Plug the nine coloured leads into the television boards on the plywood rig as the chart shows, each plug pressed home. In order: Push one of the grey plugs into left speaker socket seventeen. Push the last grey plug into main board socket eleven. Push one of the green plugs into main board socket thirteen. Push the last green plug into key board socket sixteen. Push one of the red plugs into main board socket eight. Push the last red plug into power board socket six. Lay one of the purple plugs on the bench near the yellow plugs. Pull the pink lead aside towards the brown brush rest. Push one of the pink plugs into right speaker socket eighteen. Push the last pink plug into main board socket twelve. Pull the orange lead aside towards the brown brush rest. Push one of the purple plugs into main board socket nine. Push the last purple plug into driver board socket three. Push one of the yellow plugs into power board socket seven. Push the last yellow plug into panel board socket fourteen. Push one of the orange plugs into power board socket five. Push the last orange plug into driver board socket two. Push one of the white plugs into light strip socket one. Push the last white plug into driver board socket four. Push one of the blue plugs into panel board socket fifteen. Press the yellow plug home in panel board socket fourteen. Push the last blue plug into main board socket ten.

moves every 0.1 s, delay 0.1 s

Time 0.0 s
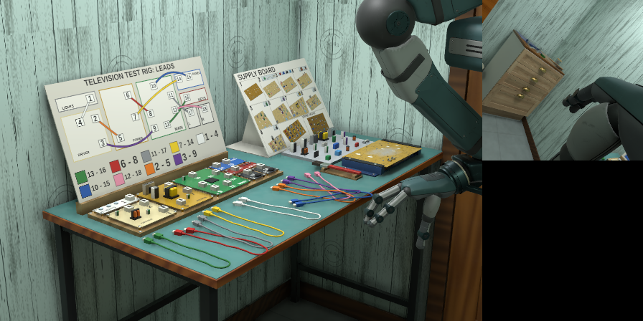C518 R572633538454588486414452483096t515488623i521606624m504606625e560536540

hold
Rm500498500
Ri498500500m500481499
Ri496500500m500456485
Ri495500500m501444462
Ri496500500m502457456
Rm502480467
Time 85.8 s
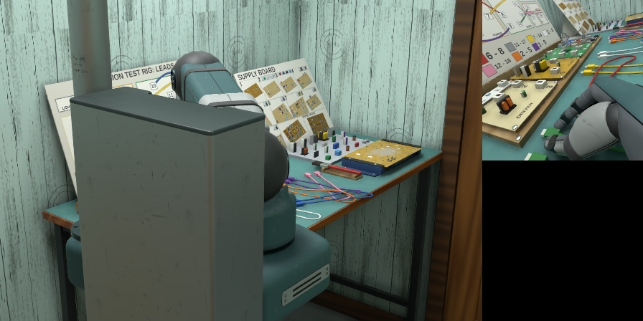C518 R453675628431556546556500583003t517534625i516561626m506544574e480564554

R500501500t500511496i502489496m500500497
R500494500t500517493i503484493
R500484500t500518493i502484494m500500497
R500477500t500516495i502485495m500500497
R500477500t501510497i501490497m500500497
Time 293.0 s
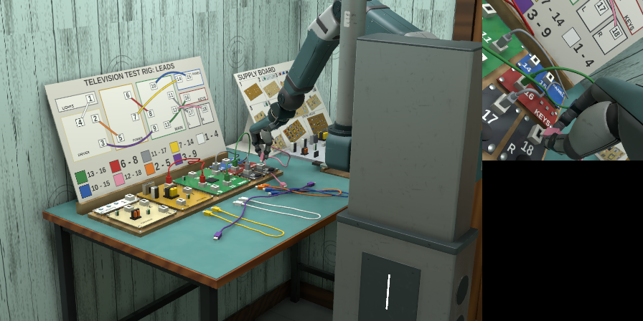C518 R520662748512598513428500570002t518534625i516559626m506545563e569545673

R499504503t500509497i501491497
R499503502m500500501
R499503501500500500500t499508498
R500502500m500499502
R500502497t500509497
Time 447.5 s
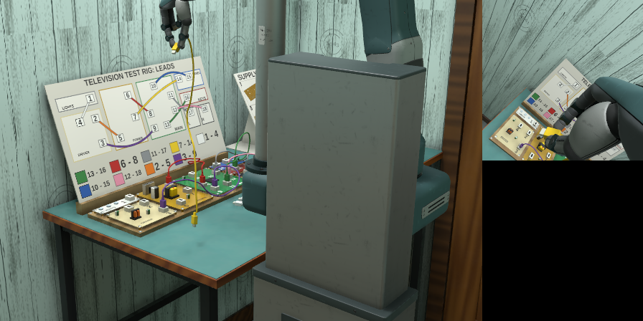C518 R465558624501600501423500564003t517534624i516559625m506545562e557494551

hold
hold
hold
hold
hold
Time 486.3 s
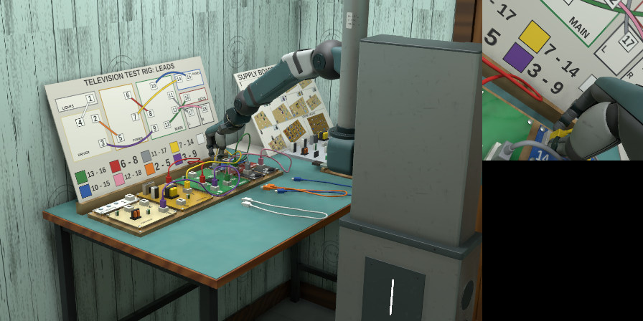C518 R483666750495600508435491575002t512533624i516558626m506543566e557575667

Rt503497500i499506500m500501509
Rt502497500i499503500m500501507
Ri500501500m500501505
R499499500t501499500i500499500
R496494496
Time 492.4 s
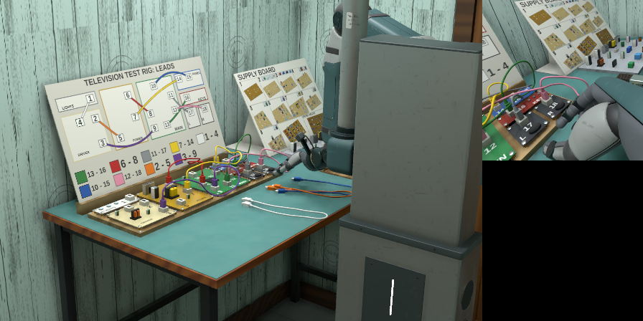C518 R530665719420556523528500596012t515527624i515566626m506543575e570551670

hold
hold
hold
R503504485500499500500
R506510472500498500500
R506515472500498500500
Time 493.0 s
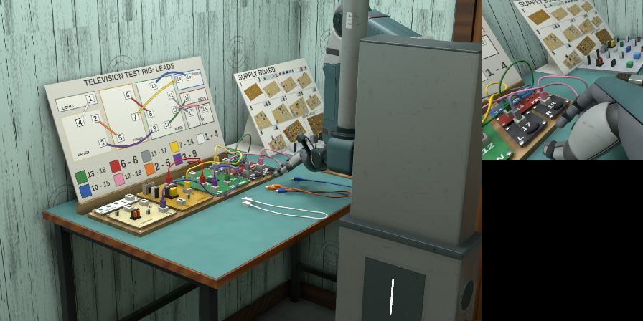C518 R531667714420556522527500596012t515527624i515566626m506543575e569552670

R504517481500498500500
R501518489
R500516495
R500510498
R500505500i500501500
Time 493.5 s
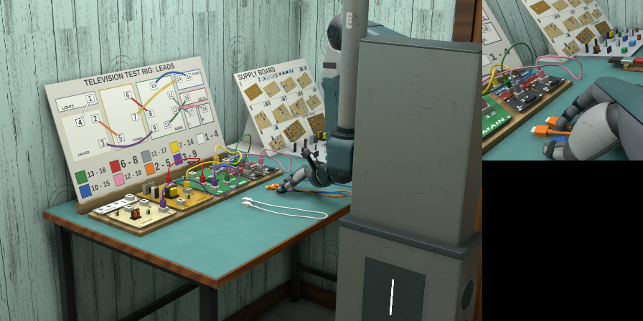C518 R532675708420556521525500597012t516527624i515565625m506543575e567560671

hold
Ri500501500
Rt499498500i500504500
Rt499491500i500511500
Rt499490500i500512500
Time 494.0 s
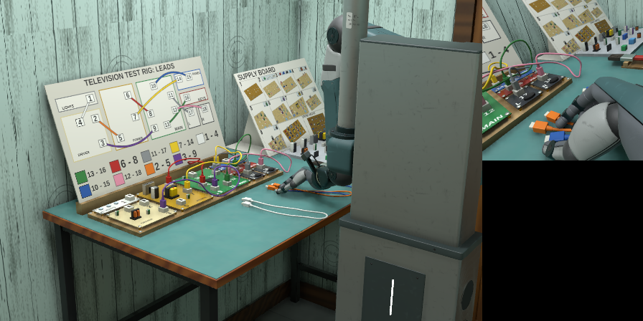C518 R532675708420556521525500597013t516527624i516567625m506543575e567560671

Rt498490500i499507500
Rt498493500
R501500502i500498500
R501501505500501500500i500499500
R502500508t499506500i500497500m500501499
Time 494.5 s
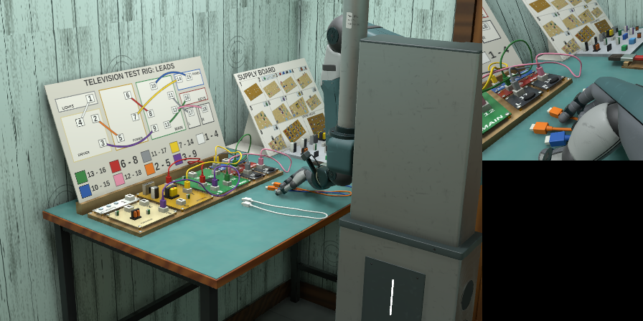C518 R532675709420556521526500597028t516516624i515575625m506543574e567560671

R502499509500501500500t500515498i501491499m500500497
R501493508500501500500t501523496i502484497
R501483505t500499500i500502500m500500499
R498477511500501500500i499507501m500500502
R494477522t499488502
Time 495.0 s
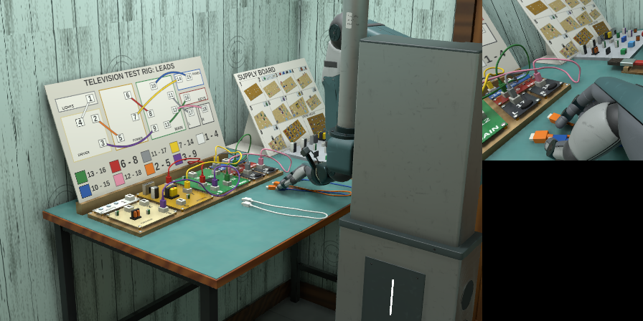C518 R532669713420556523528500596016t516525624i516570625m506543572e569554671

R494484521500501500500
R497492511
hold
hold
hold
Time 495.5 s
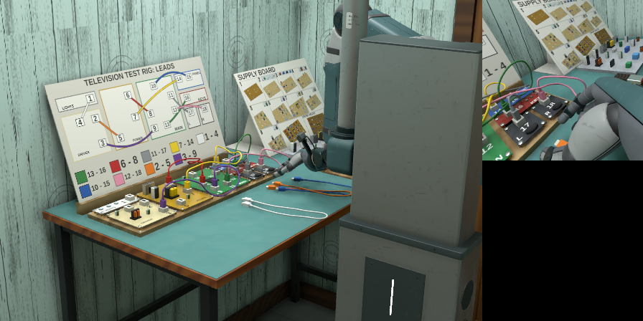C518 R530665719421556524529500596024t515520624i515574625m506543574e570551670

hold
R495511491500498500500t500505500i500495500
R491522484500497500500
R491525486500497500500t500505500
R495521493t500504500i500495500
R499512497t500501500i500499500
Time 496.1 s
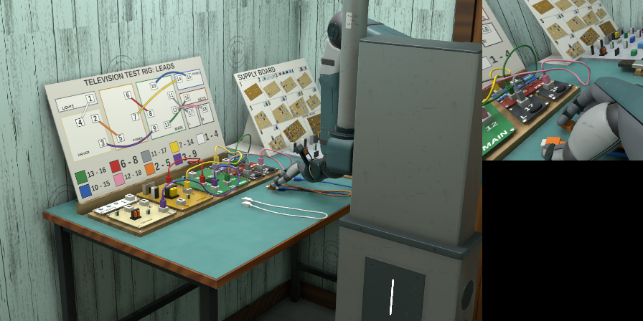C518 R527674714420556521525500597015t515525624i516567625m506543574e567559671

R501506498500500500500t500508498i500493498m500500499
R500501500t501518495i502483495m500500497
Rt501524492i503477492
Rm500500497
Rt500510497i501491497m500500497
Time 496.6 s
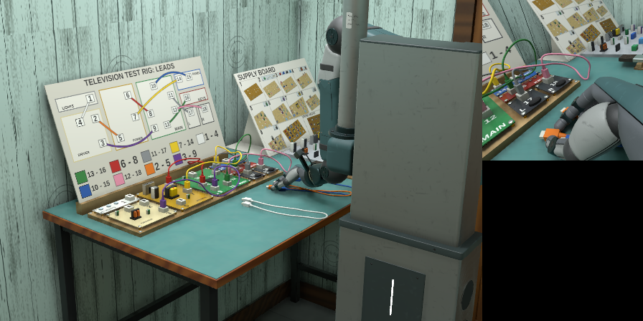C518 R527675714420556521525500597001t516535622i516558623m506543570e566560671

Rt500502500i501499500m500500497
Rt499496501i499504501m500500497
Rm500500497
Rt499499501i499500501m500501498
Rt500499501i500501501m500501500
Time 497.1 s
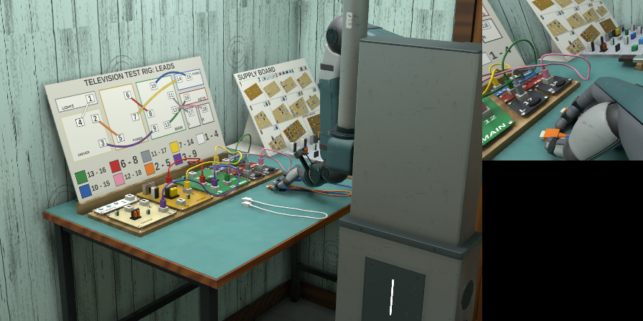C518 R527675714420556521525500597005t516532623i516562624m506544566e566560671

Rt499496501i500503501m500500502
R500501500t499501500i500498500m500500504
R500502500t500505499i501493499m500500501
Rt500507498i501492498m500501498
Rt500508498i501491497m500500497
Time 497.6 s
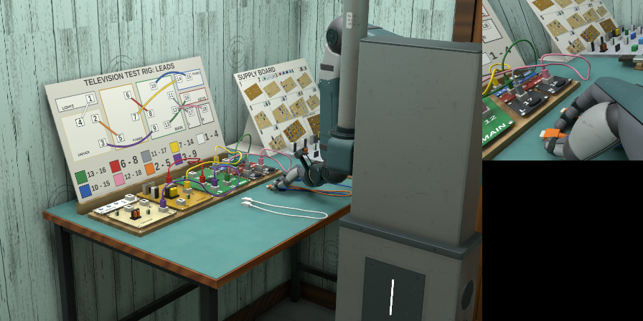C518 R527675714420556521525500597003t517533623i516559625m507544568e566561671

R501502500t499509497i501492497m500500497
Rt499510497i501490497m500500497
Rt500512496i502489496
R500497500t500513496i502488496m500501498
R500488500t500514496i502487496
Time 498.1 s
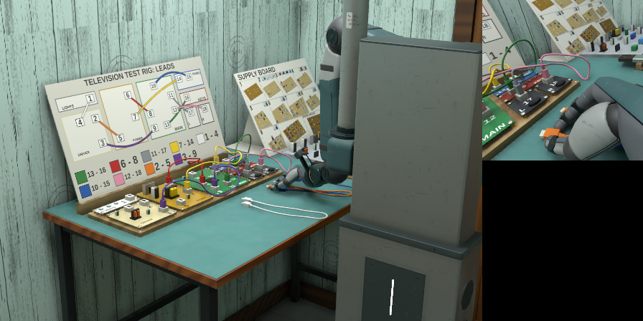C518 R527675714420556521525500597002t517534623i517558624m507545564e566560671

R500479500t500511497i501490497m500501499
R500476500i501489496
R500482500
R500491500t500513496i502487495
hold
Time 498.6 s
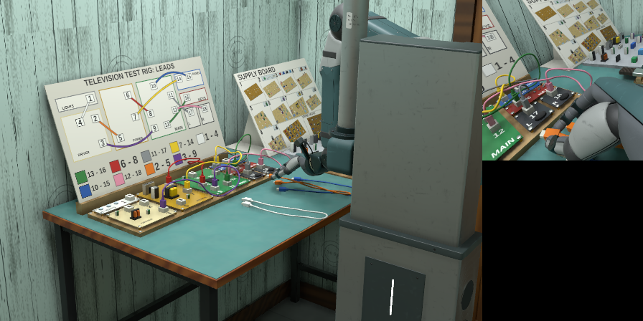C518 R527666714420556521525500597002t516535624i516558625m507545563e568552669

Ri502487495
Rt501514495i502486495
hold
hold
hold
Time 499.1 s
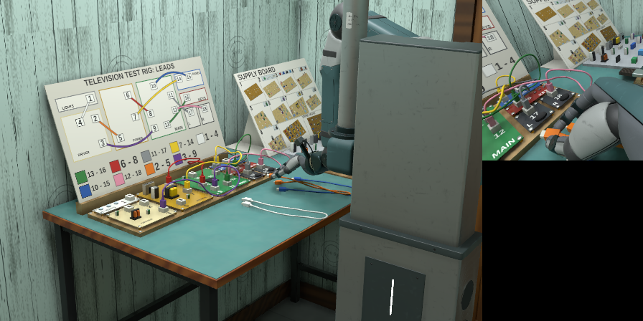C518 R527666714420556521525500597002t516535623i516559625m507545563e568552669

hold
hold
hold
R501478500499498495500
R503457499498497490500
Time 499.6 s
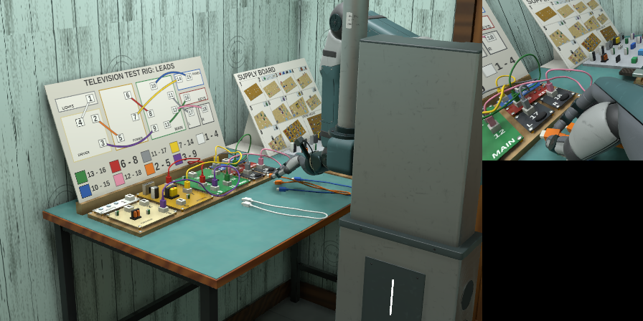C518 R527664714421558520524500597002t516535623i516559625m507545563e568548668

R504446498498495487500
R504447498497495486500
R503447499497494486500
R503447499498493487500
R504447498499493487500
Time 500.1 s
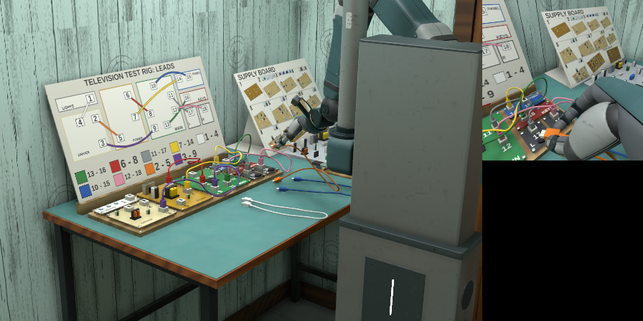C518 R530635713436577509514499599002t516535623i516559625m507545563e580518652

R503448499499492487500
R503448499499491486500
R503447499499490486500
R503448498500489486500
R503448499500488486500
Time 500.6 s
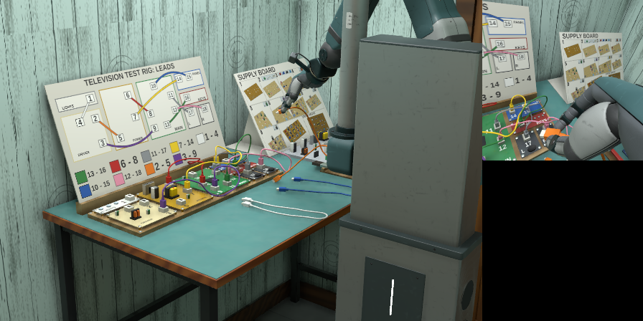C518 R533611712454589500499499600002t516535623i516559625m507545563e593501632

R503449499501486485500
R503449498502484484500
R503449498503482484500
R503449497504480483500
R503449497506478483500
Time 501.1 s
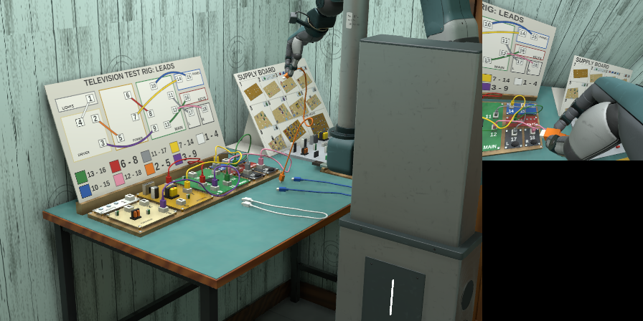C518 R536582711485599495465500594002t516535623i516559625m507545563e600496620

R503449496508476484500
R504450495509475484500
R504450495510475485500
R504450495511475486500
R504454495511477487500
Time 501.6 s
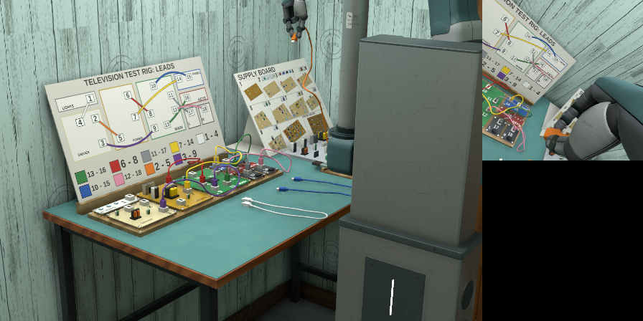C518 R539556709511599512428500570002t516535623i516559625m507545563e605494612

R503471496508486492500
R501489499503495497500
hold
R500501501
hold
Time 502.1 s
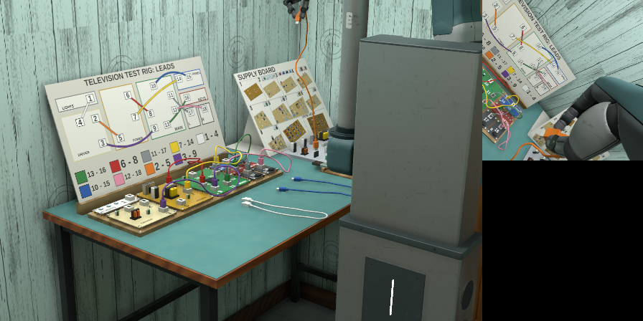C518 R540551709515597518423500563002t516535623i516559625m507545563e606494610

R501500499500500500500
hold
R500500500
Rt502514495
hold
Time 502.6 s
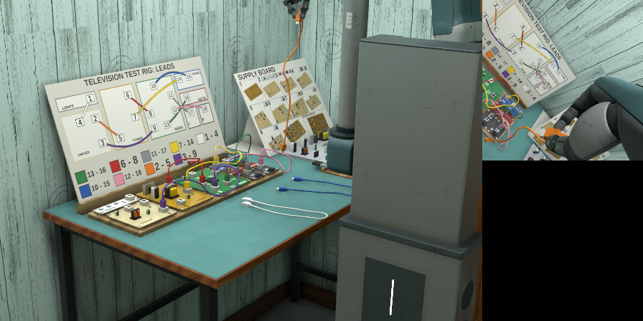C518 R540551708515597518423500563002t516535623i516559625m507545563e606494610

R498500497
R485501483497500502500
R470501467495499505500
R462501457493499506500
R460501455493499506500
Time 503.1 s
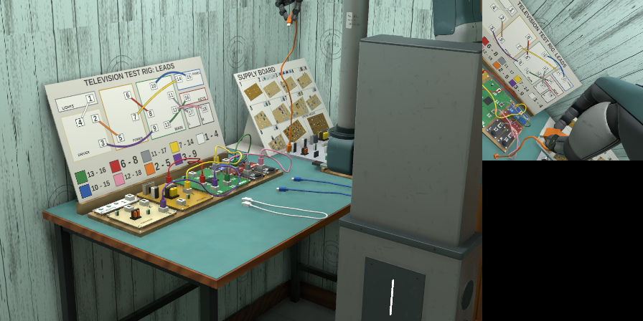C518 R528552695509599511422500563002t517535623i516559625m507545563e606494608

R460502455492500506500
R459503454492500506500
R458502454492500506500
R458502453492500506500
R458502453492500506500
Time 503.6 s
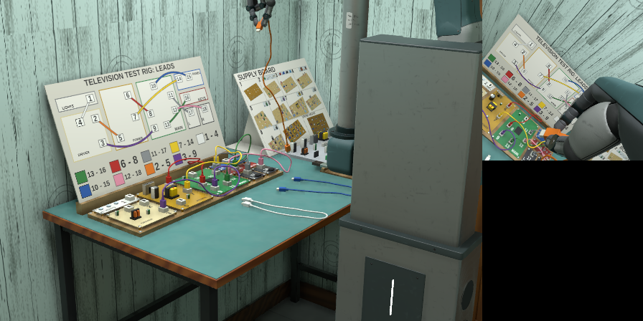C518 R507553673498600497422500562002t517535623i516559625m507545563e604494607

R461502456493500506500
R475501470
R489500486498500502500
hold
hold
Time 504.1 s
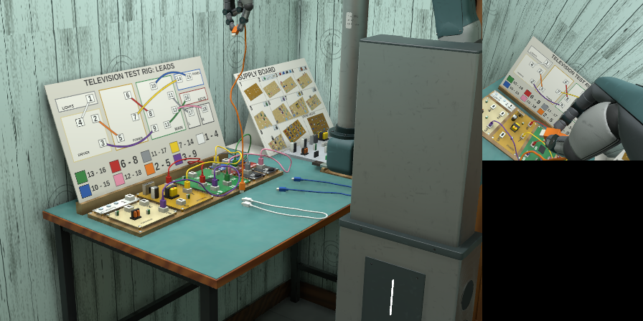C518 R498554664494600492422500562002t517535623i516559625m507545563e602494607

hold
hold
hold
R499500499
hold
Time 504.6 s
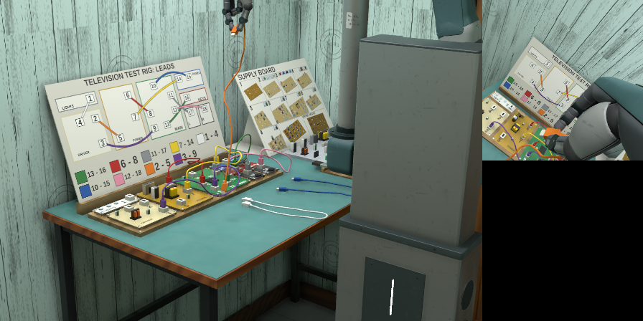C518 R498554663494599492422500562002t517535623i516559625m507545563e602494607

hold
hold
hold
B496500500
B487500499
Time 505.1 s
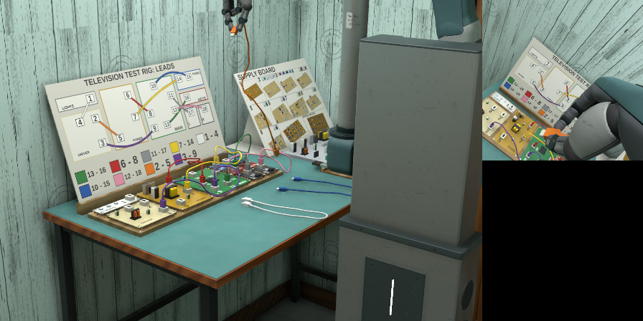C518 R497554663494599492422500562002t517535623i516559625m507545563e602494607

B475500499
B462500498
B452500498
B443500498
B437500498
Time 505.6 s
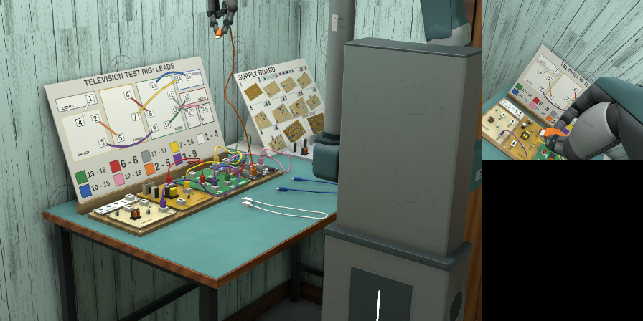C518 R485554648494599492422500563002t517535623i516559625m507545563e589494591

B432500497
B431500496
B432500496
R501500501 B435500497
B441500497
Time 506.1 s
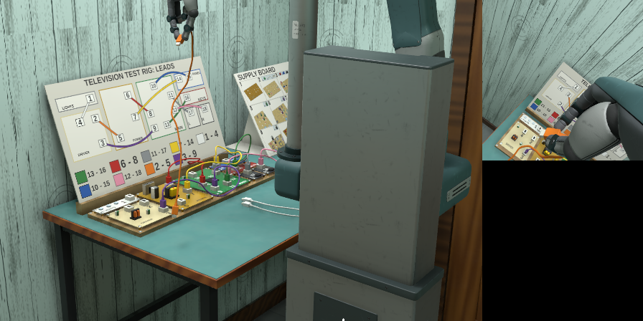C518 R464554622494599492423500563002t517535623i516559625m507545563e567494565

B448500498
B458500498
B469500499
B482500499
hold
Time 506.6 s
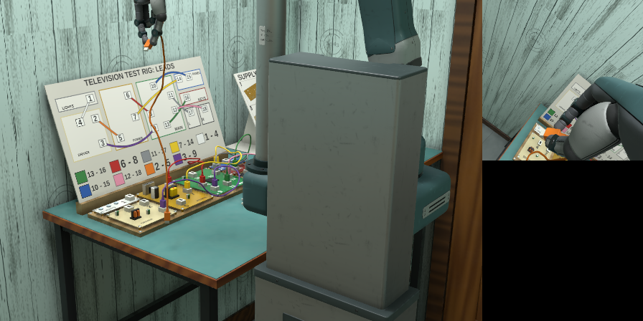C518 R451554608494600492423500564002t517535623i516559625m507545563e555494550

hold
hold
hold
hold
Rt500514496i503485494
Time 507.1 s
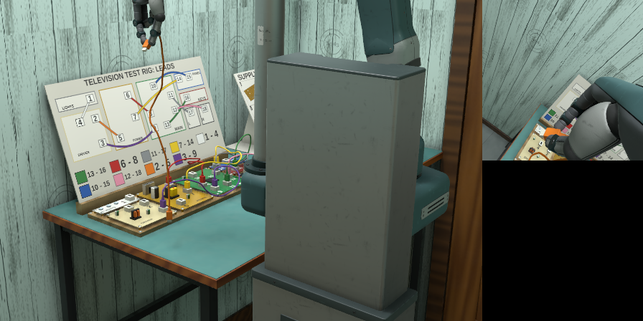C518 R452554608494599492423500564002t517535623i516559625m507545563e555494550

hold
hold
hold
hold
hold
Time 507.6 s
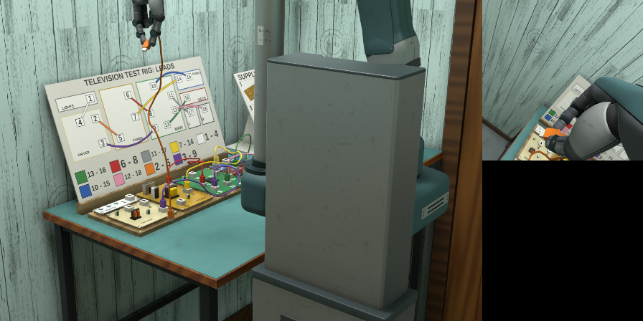C518 R452554608494599492423500564002t516535624i517558625m507545563e555494550

hold
hold
hold
hold
Rt502515495
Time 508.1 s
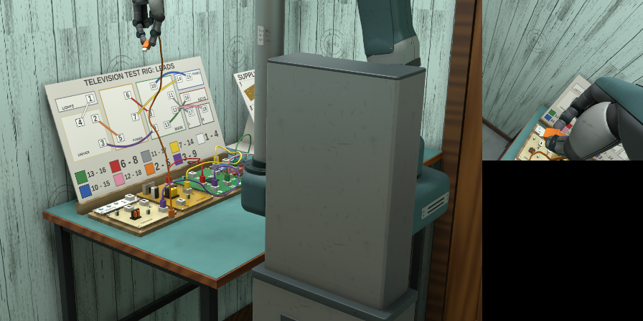C518 R452554608494599492423500564002t516535624i517558625m507545563e555494550

hold
hold
hold
hold
hold
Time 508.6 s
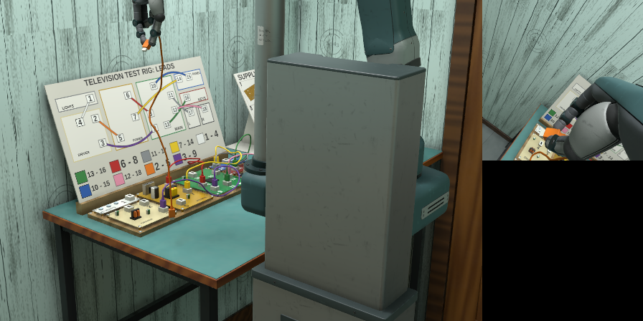C518 R452554608494599492423500564002t516535624i517558625m507545563e555494550

hold
hold
hold
hold
R503516502
R506532505501500499500
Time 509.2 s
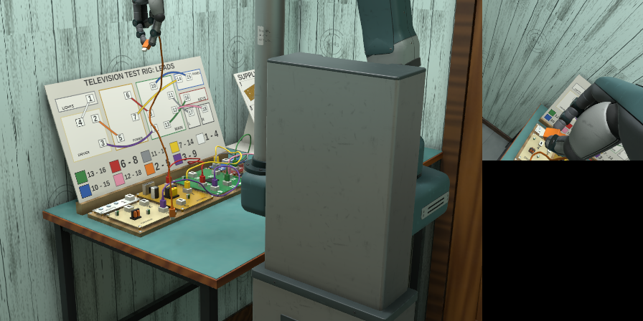C518 R452554608493599492423500564002t516535624i517558625m507545563e555494550

R508540508502500499500
R510539510502500499500
R514538514503500498500
R517538520503500497500
R518538527504500497500
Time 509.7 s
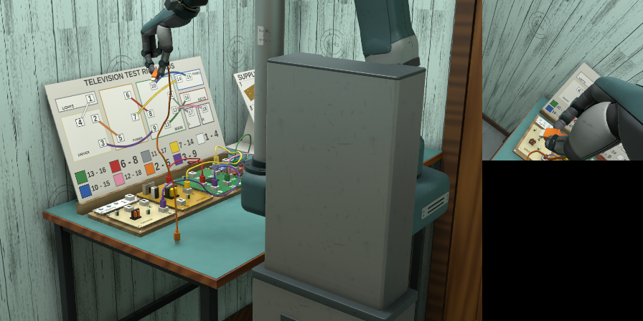C518 R458576614497600496423500564002t516535624i517558625m507545563e552495552

R517538531504500497500t503515494i502486495
R513540534504500497500
R510543536504500497500
R506544539504501498500
R505544539504501498500
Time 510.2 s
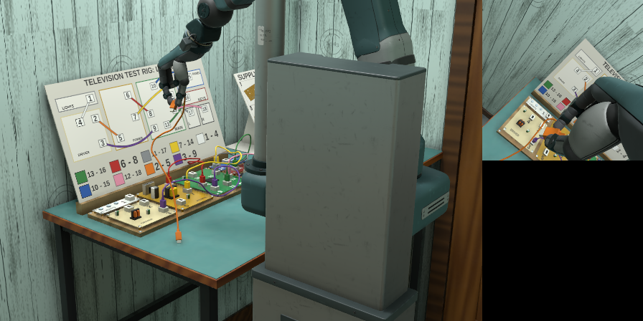C518 R464595629502600502423500564002t518535623i517559625m507545563e543498563

R506544540504502499500
R508544540504503500500
R510544540504504501500
R512544540504504501500
R512543540504504501500
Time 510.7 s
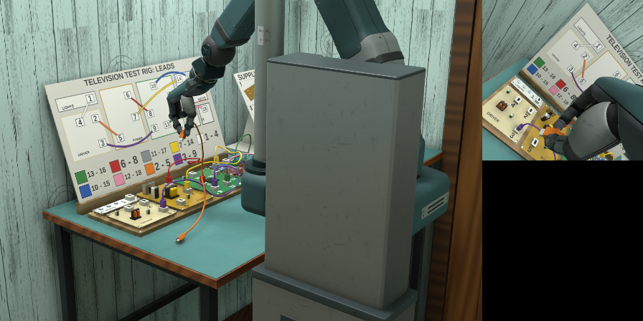C518 R468618649504600508427498568001t518536623i517559625m507545563e532509581

R512543539504504501500
R511542536504504501500
R509541531504503501500t499513496i501485494
R506539522503502501500
R503537513503501501500
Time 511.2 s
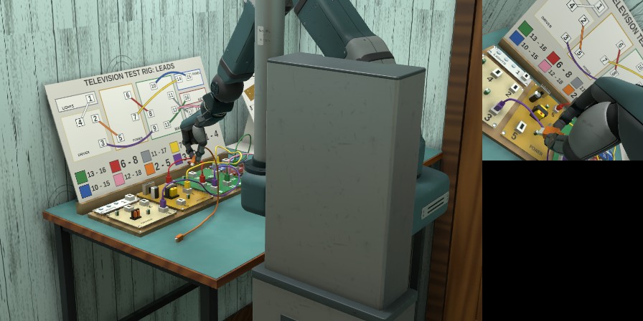C518 R473640667504599513431493572001t518535623i516558625m507545563e527524597

R500534505
R497532500501499500500t501514495i502487495
R494528499
R493523501500499500500
R491516504
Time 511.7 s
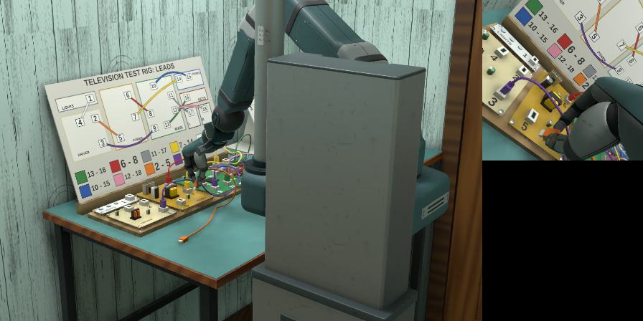C518 R471658669503599515431492571000t518537623i516557624m507545563e522535603

R490510506
R488505508501499500500
R488502509t499514495i502486495
R487501509500499500500
R488501508
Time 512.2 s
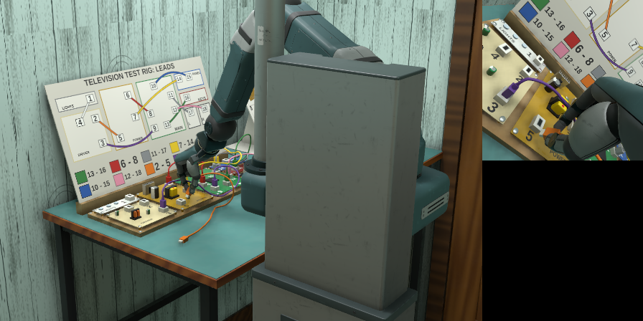C518 R466661673503599515430492570000t518536623i516558625m507545563e519541605

R492500505
hold
R500500500
hold
hold
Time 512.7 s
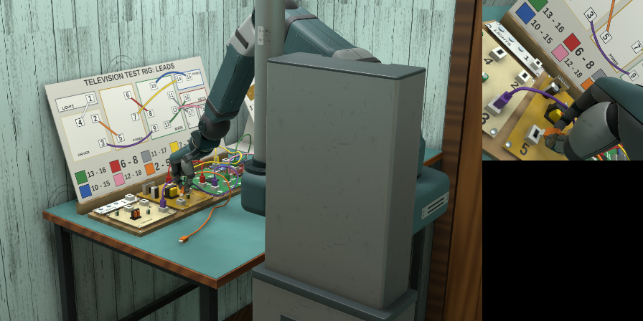C518 R464661675503599515429492570001t517536624i516559625m507545563e518542605

hold
R499502499502494496500
R497505498503490492500t500513496i503486495
R497505499502492493500t499512496i502487495
R498504501
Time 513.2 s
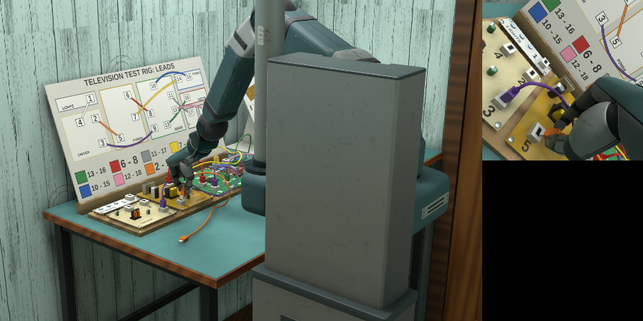C518 R463663675509598518422496563002t516535624i516559625m507545563e517544605

R498503502t500512496i502488496
R498503501
R499503499i502488496
R501502498500500500500t500511497
R500501496
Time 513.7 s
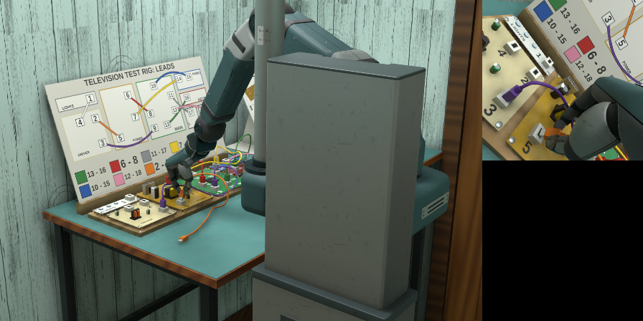C518 R463664675509598518422496563002t516535624i516559625m507545563e517545606

R497500494499500501500
R496500494498501501500
R497501494497503502500
R497501495496505503500
R497501496496506504500
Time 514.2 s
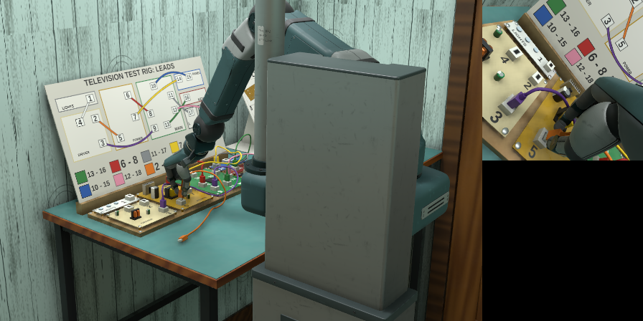C518 R461664672506599513425496567002t513535624i516559625m507545563e516544605

R497501498
R499501500
R501501500
R502501500499501500500
hold
